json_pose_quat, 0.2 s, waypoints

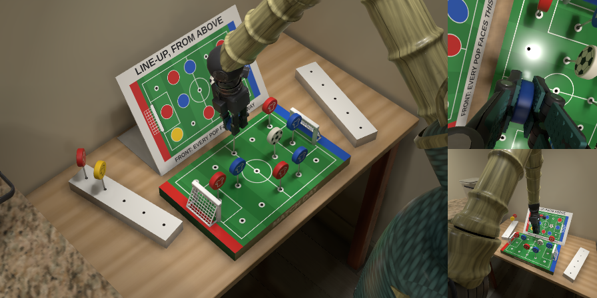R 716 -290 155, -3 -15 -99, -99 14 1, 14. Camera 10 686 1462, 39 -52 -76, -79 -61 0
{"arm": {"position": [0.716, -0.290, 0.155], "rotation": [0.061, 0.653, -0.754, 0.049], "gripper": 0.014}}

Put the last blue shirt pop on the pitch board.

{"arm": {"position": [0.716, -0.290, 0.150], "gripper": 0.012}}
